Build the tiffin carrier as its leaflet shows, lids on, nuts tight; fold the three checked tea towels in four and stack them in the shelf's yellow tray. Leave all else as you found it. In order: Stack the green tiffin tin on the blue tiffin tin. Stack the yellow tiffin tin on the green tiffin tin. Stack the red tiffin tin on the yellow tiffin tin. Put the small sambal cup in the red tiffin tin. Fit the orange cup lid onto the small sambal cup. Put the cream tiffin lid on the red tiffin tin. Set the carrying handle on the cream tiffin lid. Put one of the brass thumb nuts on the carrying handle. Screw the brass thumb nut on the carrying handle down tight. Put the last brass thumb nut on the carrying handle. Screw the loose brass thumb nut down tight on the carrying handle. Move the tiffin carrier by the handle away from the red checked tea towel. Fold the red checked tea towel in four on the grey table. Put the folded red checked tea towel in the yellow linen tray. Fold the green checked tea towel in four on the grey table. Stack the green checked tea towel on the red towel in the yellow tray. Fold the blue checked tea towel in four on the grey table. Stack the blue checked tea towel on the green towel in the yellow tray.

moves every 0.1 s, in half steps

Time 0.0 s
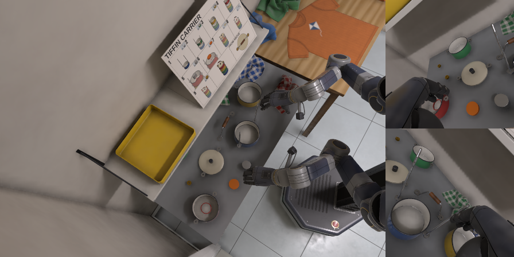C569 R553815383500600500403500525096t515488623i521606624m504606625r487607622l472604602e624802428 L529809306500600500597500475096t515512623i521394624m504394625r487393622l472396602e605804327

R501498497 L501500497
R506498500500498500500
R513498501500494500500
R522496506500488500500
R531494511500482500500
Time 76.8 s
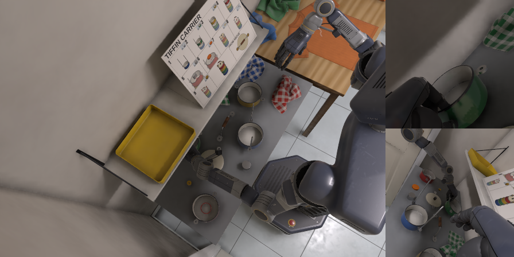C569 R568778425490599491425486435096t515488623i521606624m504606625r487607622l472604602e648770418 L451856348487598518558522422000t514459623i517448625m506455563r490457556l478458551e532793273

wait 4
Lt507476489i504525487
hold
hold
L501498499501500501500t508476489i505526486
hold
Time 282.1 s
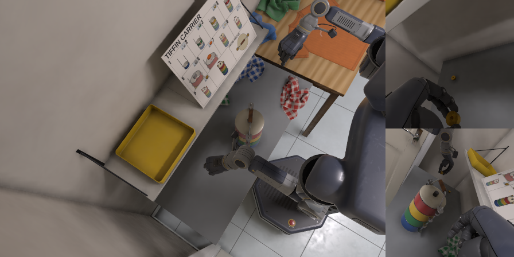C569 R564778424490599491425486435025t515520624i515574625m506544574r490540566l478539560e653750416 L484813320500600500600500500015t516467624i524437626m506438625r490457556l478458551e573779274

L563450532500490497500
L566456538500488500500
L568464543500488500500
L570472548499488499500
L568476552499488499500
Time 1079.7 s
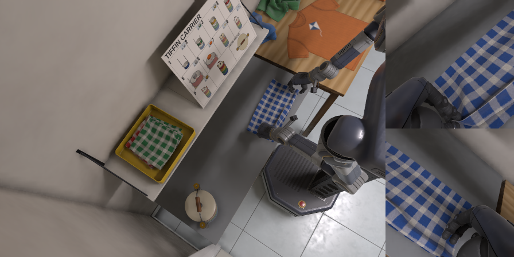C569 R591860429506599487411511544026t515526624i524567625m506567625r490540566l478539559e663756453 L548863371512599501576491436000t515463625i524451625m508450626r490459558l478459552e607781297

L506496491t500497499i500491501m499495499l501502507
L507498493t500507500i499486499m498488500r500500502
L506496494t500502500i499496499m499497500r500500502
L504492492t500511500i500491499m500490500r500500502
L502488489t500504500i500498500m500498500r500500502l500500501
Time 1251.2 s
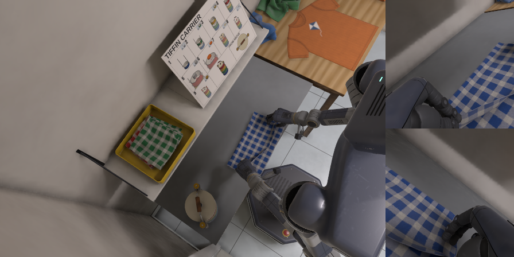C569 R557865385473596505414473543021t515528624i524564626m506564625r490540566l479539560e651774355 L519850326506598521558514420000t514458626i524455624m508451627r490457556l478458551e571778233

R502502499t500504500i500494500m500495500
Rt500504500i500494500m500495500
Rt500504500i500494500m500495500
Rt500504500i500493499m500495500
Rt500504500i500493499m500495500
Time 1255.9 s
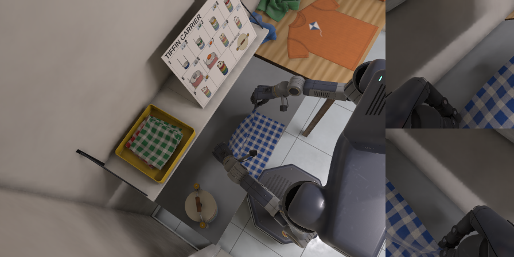C569 R533833401480598496405482525000t515539625i524547625m508550627r490543556l478541551e642776376 L492833342501598522558518420000t514458626i524455624m507451627r490457556l478458551e558788252

R470492520501498502500 L472496516
R472496519501498502500 L474498515501500502500
R472498519501498502500 L473500518
R473500518501498502500e473502525 L475502516503500501500
R473502518 L474502515
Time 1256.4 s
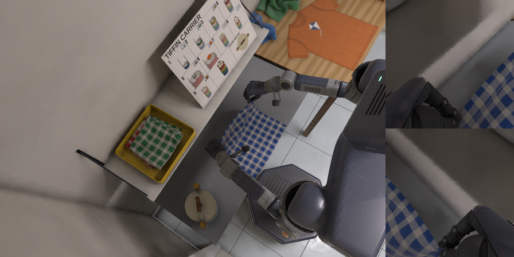C569 R525833407480598495404481523000t515539625i524547625m508550627r490543556l478541551e634778381 L484833348500597523557519420000t514458626i524455624m507451627r490457556l478458551e553789259

R473502518502500503500 L474502515501500502500
R472502516502498503500 L475502516
R475502516 L477502515501500502500
R478502514 L477502513503500501500
R482502512501500502500 L481502510
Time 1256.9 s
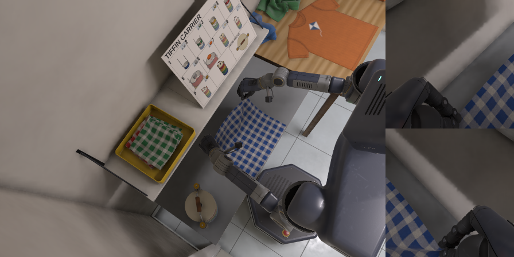C569 R517834412478598496404480521000t515539625i524547625m508550627r490543556l478541551e627778387 L477834352500597524557520420000t514458626i524455624m507451626r490457556l478458551e548790266

R490500507 L492500505501500502500
L500498500
hold
hold
hold
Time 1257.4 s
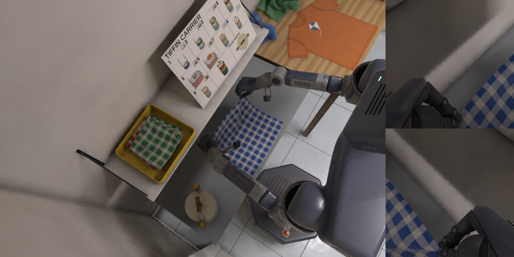C569 R516834413478597496405479521000t515539625i524547625m508550627r490543556l478541551e626778388 L476834353499597525557521421000t514458626i524455624m507451626r490457556l478458551e547790267

R499500498
hold
hold
hold
hold
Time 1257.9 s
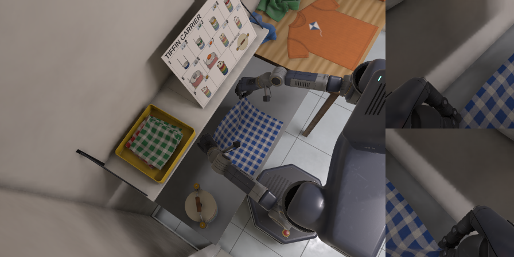C569 R516834413478597496405479521000t515539625i524547625m508550627r490543556l478541551e626778388 L476834353499597525557521421000t514458626i524455624m507451626r490457556l478458551e547790267

R513498491499500498500 L511498491
R522496486498504497500 L522496483499500498500
R528494481498506497500 L531492477498500497500
R536494479499506496500 L534490475496500498500
R539494479499506496500 L537492473
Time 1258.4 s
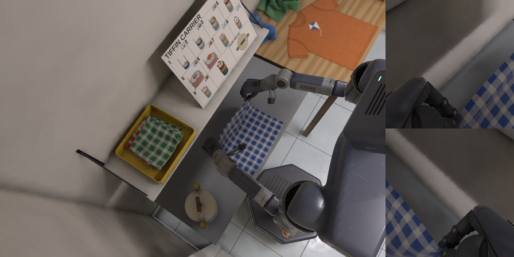C569 R523833409480598496405482526000t515539625i524547625m508550627r490543556l478541551e630779382 L482833348500597523557518420000t514458626i524455624m507451626r490457556l478458551e551790262

R536494479499506496500 L538492475499500498500
R535496480499508496500 L536494474498500497500
R535500480498508494500 L536498474496500498500
R535504477497506495500 L537502476
R535506477498504497500 L537504476499498498500
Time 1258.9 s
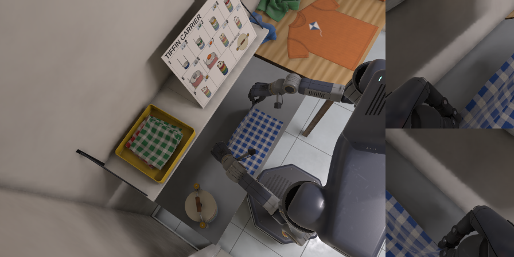C569 R532833404484599496406486532000t515539625i524547625m508550627r490543556l478541551e638779374 L492832342502598521558516420000t514458626i524455624m507451627r490457556l478458551e557788253

R536508479499504496500 L537506476499498498500
R535510480499506496500 L537510476499498498500
R532512479499506496500 L535514477499498498500
R532514479498504497500 L533514478
R530514480498504497500 L532514479500498500500
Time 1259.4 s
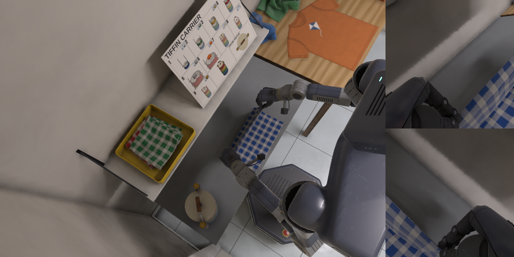C569 R542837398487599495408490537000t515539625i524547625m508550627r490543556l478541551e645777369 L502835336502598520560515421000t514458626i524455624m507451627r490457556l478458551e564785245

R527514482499502496500 L532516479
R525516484499502496500 L530518480500498500500
R525516484 L527518482499498498500
R523516485499502498500 L524518482499498498500
R522516486501502497500 L523518485500498500500
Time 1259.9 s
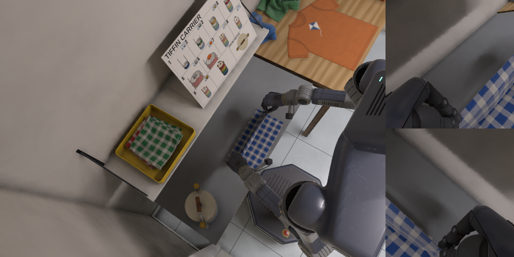C569 R548842394490599495408493539000t515539625i524547625m508550627r490543556l478541551e649774365 L509840331503598519561514422000t514458626i524455624m507451627r490457556l478458551e569781239

R520516487501502497500 L522518486
R520516487499502498500 L521518484500498500500
R520516487501502497500 L522518486
R520514487 L522516486500498500500
R518514488499502498500 L519516485
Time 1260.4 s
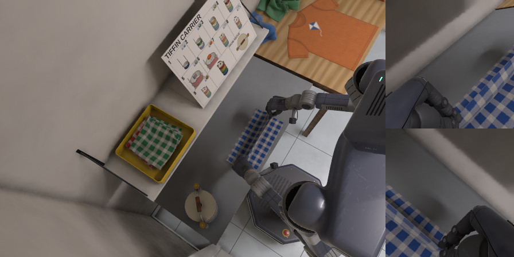C569 R554846391492600496409494540000t515539625i524547625m508550627r490543556l478541551e652773362 L515845327502598519563514423000t514458626i524454624m507451626r490457556l478458551e573778236

R517514489499502498500 L517514489500498500500
R510508493 L512508492
hold
hold
hold
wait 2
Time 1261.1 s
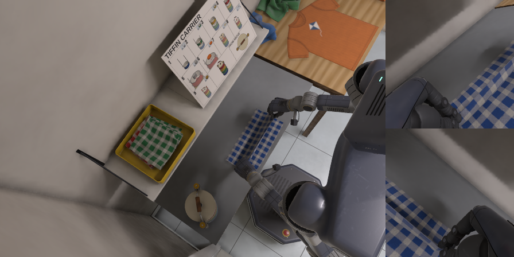C569 R555848390492600495409495541000t515539625i524547625m508550627r490543556l478541551e653772360 L517847326502598519563514424000t514458626i524454624m507451626r490457556l478458551e574777235

L497500499
hold
hold
hold
R507508496 L507508496
R512516492500502500500 L512518492499498503500
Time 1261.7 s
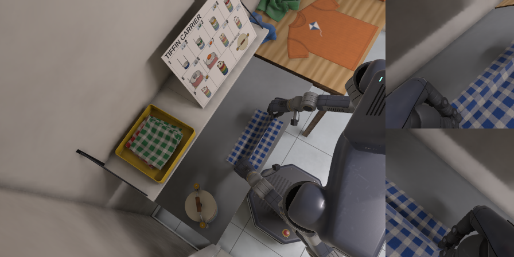C569 R556848389492600495409495541000t515539625i524547625m508550627r490543556l478541551e653772360 L517848326502598519563514424000t514458626i524454624m507451626r490457556l478458551e574777235

R513520491500504500500 L515522490498496504500
R513522491 L516524492
R514524493500502500500 L516524492498498501500
R513522491500502500500 L513524491498496501500
R512522492500504500500 L511522491498496501500
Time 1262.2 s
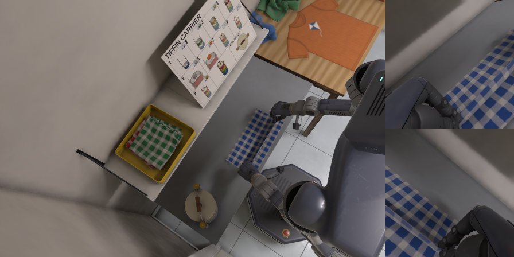C569 R559854387492600495410495544000t515539625i524547625m508550627r490543556l478541551e654772357 L521854323499598518565514426000t515458626i524454624m507451626r490457556l478458551e579776237

R510520493 L509522492
R508520495 L510520493498498501500
R507518496500502500500 L508518495
R507518496 L507518496498498501500
R507516496501502497500 L505518497501498502500
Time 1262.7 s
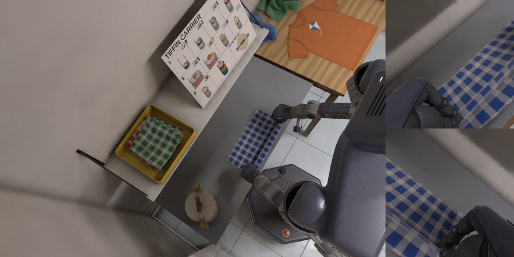C569 R561860386492600495411495546000t516539625i524547625m508550627r490543556l478541551e653773355 L523860322498599516567514427000t515458626i524454624m507451626r490457556l478458551e581776239

R505518497501502497500 L504518495501496502500
R505516497 L504518495
R505516497500502500500 L506518494498498501500
R505514497 L505514497
R502508496499502498500 L503508498
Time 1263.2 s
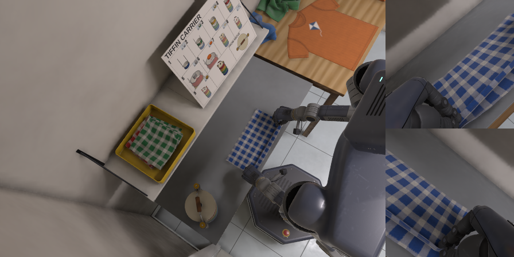C569 R563865385493600496412496547000t516539625i524547625m508550627r490543556l478541551e652774353 L524865321496599516568514428000t515458626i524454624m507451626r490457556l478458551e583776242

hold
R500500500
hold
hold
R503498498 L501500497
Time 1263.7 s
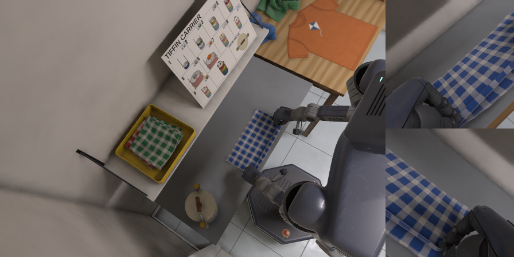C569 R563865385494600495412497548000t516539625i524547625m508550627r490543556l478541551e651774353 L524865321496599516568514428000t515458626i524454624m507451626r490457556l478458551e583776242

R505498497t501518494i497494498m497492495r500500501l500500501 L504500495t502483494i498504498m498508495r500500501l500500501
R505500497t500506497i499503500m498501497r500497503l501499503 L506500494t501495497i500497500m499499497r500501502l501501504
R507500496t500503498i499504500m499502498r500498506l501498507 L504498492t501497499i500497501m500499499r500502505l501502507
R507500496t500492499i501513501m500511499r500498509l500498505 L504498492t501508499i500488501m500490499r500502508l500502504
R505498497t500496500i500506500m500505500l500499503 L506500494t501503499i501490502m499495500
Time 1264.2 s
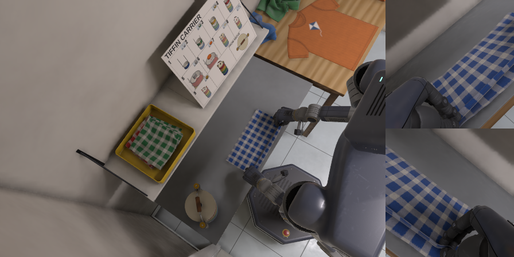C569 R565865384494600495412497548000t515540624i524554626m506554625r490540562l479539556e652773352 L525865320496599516568514428000t515460625i524451625m507448625r490459561l478460557e583775241

R505498497t500488500i500513499m500512500l500500502 L504500495t501511498i500486500m498487499r500501505l500500502
R507500496t500496500i499504499m500503500 L506500494t500503499i500495499m499497500r500500502
R508500495t500491500i500508500m500508500 L507498493t500510500i499491499m500491500
R508498495t500496500i500503500m500503500l500500501 L508498490t499505501i500495500m501497501r500500501l501500501
R510498493t500494500i500505500m500505500 L509498489t500508501i500492501m501493501
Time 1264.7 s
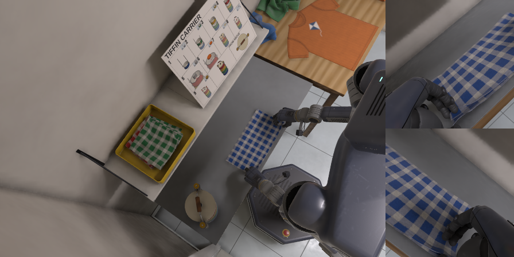C569 R566865383494600495412497548023t515528624i524566625m506565625r490540566l478539558e654772352 L527865318496599516568514428020t515470624i524436625m506436625r490460566l478460559e585774240

R512498492i500503500m500503500 L511498488t500504500i500496500m500496500
R513496491t500497500m500503500l501500501 L511488488t500505500i500496500m500495500
R513492491t500497500i500502500m500503500 L509478489t500502500m500498500
R512480492t500498500 L506468491t500503500i500497500m500497500
R508470497t500498500i500502500m500502500 L501462494t500503500i500497500m500497500
